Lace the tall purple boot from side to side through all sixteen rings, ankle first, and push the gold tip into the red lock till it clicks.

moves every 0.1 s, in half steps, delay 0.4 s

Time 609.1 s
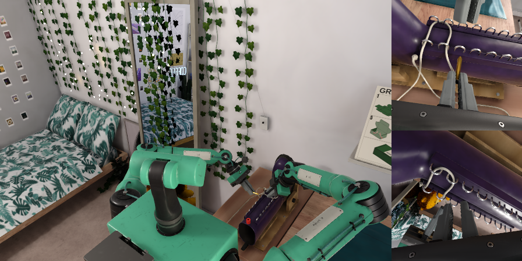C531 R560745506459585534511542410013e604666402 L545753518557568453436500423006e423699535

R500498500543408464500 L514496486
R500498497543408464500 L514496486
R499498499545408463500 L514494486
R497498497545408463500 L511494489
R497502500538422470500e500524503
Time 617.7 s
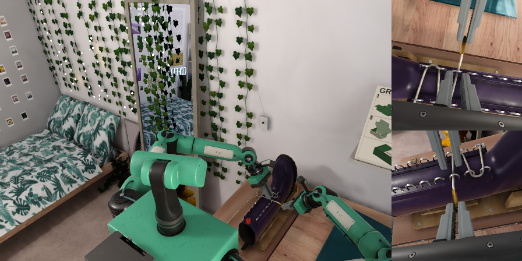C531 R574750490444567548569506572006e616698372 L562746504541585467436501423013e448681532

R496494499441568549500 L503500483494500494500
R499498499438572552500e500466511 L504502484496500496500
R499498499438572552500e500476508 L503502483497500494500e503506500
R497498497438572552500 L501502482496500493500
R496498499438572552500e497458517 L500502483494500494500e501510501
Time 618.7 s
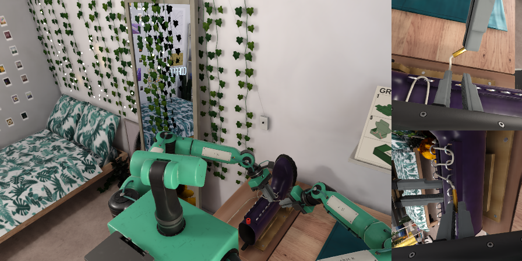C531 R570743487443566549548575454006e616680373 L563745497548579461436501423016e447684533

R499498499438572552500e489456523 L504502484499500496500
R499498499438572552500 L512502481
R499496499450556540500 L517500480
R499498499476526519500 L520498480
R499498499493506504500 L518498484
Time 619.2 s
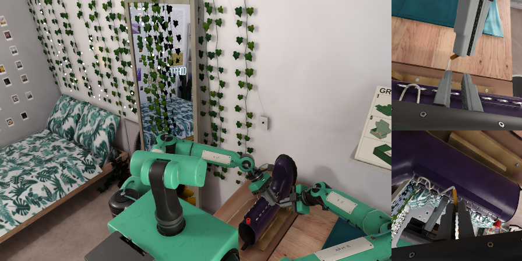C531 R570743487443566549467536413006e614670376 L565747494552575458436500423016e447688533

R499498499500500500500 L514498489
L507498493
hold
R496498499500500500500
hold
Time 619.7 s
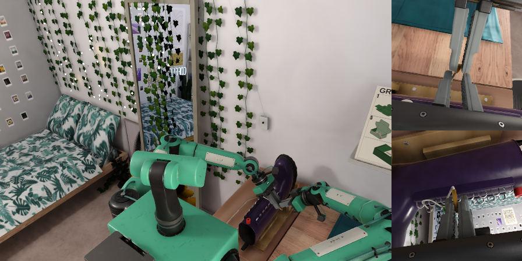C531 R570743487443567548436500424006e613664379 L570747489552575458436501423016e452688531

R499498499
hold
hold
L497498500
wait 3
L496498499500500500484
hold
hold
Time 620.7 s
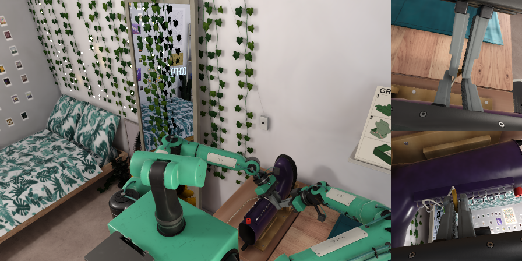C531 R570743487443567548436500423006e613665378 L570747489552574458436501423016e452688531

hold
R499498499500500500510
hold
hold
hold
R503506494503498497500
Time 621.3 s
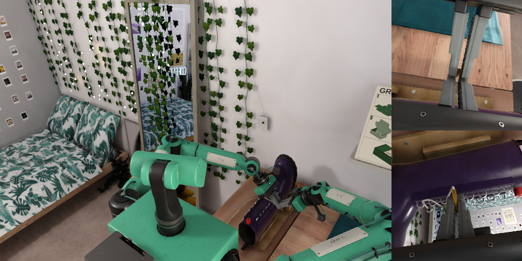C531 R570743487443567548436500423011e613665378 L570747489552575458436501423006e452688531

R513520487507494493500
R520530480510488493500 L499498499494494503500
R522532480511486491500 L499498499487482510500
R518524484522474480500 L499498499476462522500
R507510493543452464500 L499498499461440534500e508472497
R500502497557434453500 L499496499447424543500
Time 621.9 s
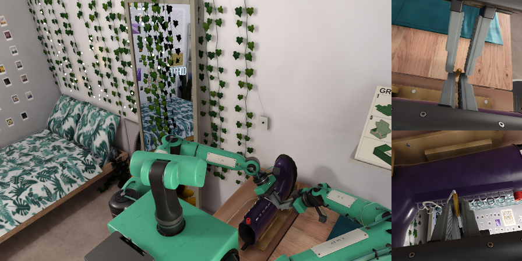C531 R572746486444567548438505421016e614668376 L570747489552574458437500423006e452688531

R497498497562428448500 L499496499444420546500
R497498500563428447500 L499498499445418547500
R497498500563428447500 L497498500445418547500e517460491
R497498500563426447500 L496498499445418547500
R499498499562428448500 L496498499445420547500
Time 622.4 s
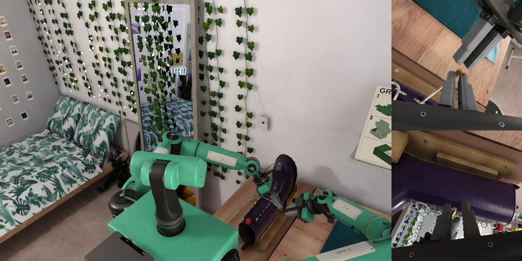C531 R575751483443566548481547414016e616679371 L570747489552574458486459410006e454681530

R497498497562428448500 L497498497443418547500
R497498500563428447500e499532499 L499498499444418546500
R497498500563428447500 L499498499445420547500
R497498500563426447500 L497498500445418547500
R496498499563426447500 L497498500445418547500
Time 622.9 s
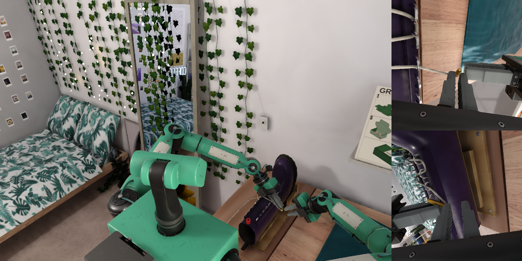C531 R576751483443567548559574467016e617690367 L570747489552574458565434462006e457670528

R497498500562428448500 L497498497445420547500
R496496501550442457500e497522503 L499494499454434539500
R492492506529466476500 L501486496471458524500
R486488509514484489500 L503482494485478513500
R486486509510490493500 L503484494492486509500
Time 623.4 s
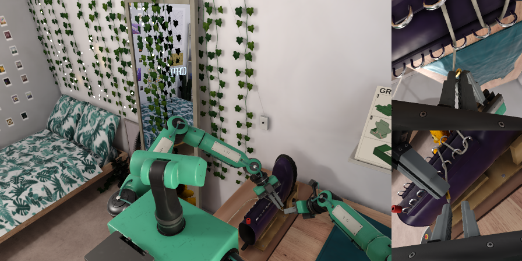C531 R575751483443567548580530552016e616698365 L570747489552574458581472551006e462659523

R487488507508492494500 L500490497496492504500
R489492506504492496500
R490494504503496497500
R494496503501498499500 L497498500
hold
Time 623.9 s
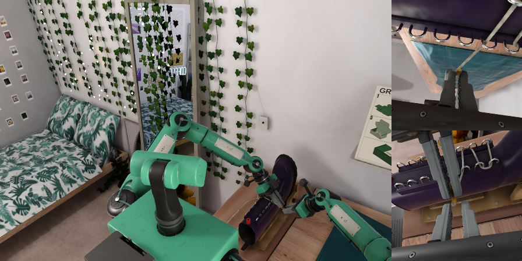C531 R573749485443566549567502575016e616699367 L571744488552575458564499577006e465653520

hold
R499498499500500500484
hold
hold
hold
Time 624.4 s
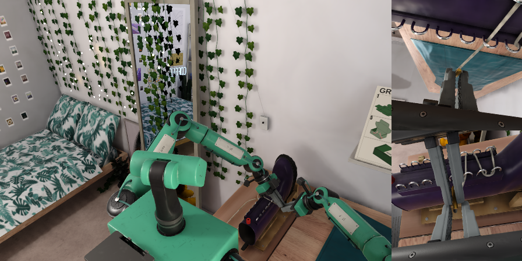C531 R572748486443566548564499577016e616699368 L571744488552574458564499577006e465653520

L496498499500500500510
L496498499500500500507
L497496500
L493492504503506497500
L485486510508512494500
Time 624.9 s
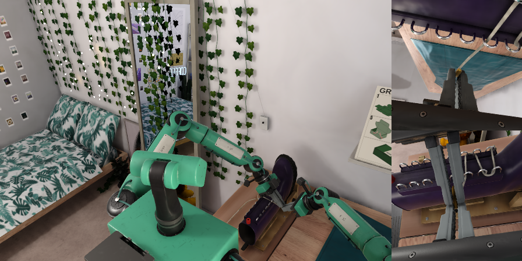C531 R572748486443566548564499577006e616699368 L571744488552574458564499577016e465653520

R494502500 L469488523514518494500
R492506503 L457494533520522497500
R489510506 L450502540523524500500
R489514509499500499500 L450506540523522500500
R489516509 L448506542521520501500
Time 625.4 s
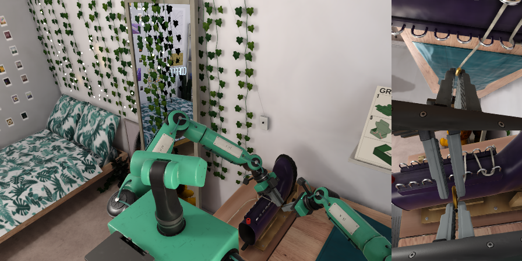C531 R572748486443566548564499577006e616699368 L568742490551576458570493572013e461652522

R489516509 L450506537524526501500e472496509
R486514509 L469502523532550487500e473522519
R486514509 L489500509541576470500
R485508510 L497500500542590463500
R482500513 L499498499542592463500
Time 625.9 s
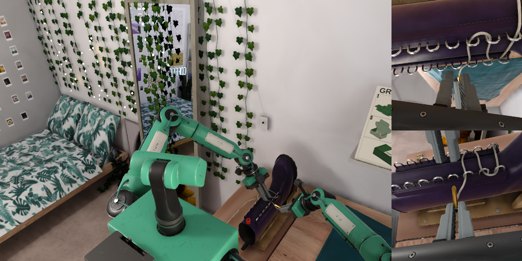C531 R570753488443567548564500577006e615701371 L554744502541585466585477547013e453648523

R480496514 L499498499545592463500
R482494513 L499498499545592463500
R482494513e497492520 L499498499543592461500
R482494513 L499498499542592463500
R485496510 L499498499542592463500e493542510
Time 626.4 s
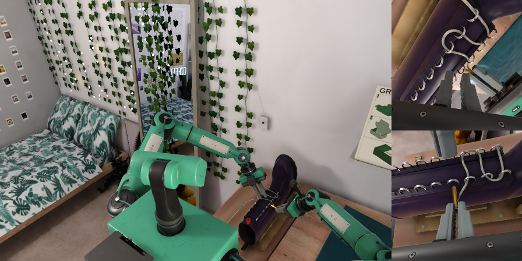C531 R566754491443567548564500577006e614702375 L554744502541585467579449467013e447659529

R489496506 L499498499543594461500
L499498499543594461500
R496498501 L497500497542588466500
R497498500 L501506496531564474500
L507512493520540483500
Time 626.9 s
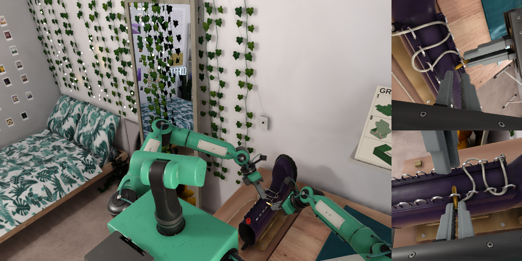C531 R562754494443567548564500577006e614700379 L554744502541585466503462408013e443670532

L507516493513528487500
L507514490511526489500e513516498
L507516490511524491500
L507518490510520493500
L507516490506512494500
